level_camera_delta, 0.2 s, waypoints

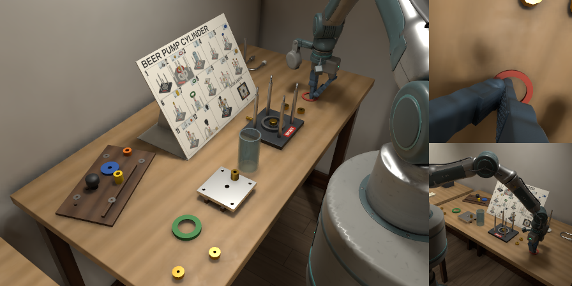R 346 682 1123, 0 100 0, -82 0 57, 0. Base. Camera 695, 0 62 78, 100 0 0

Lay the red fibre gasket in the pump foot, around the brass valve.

R524499484500500500500 B500500500
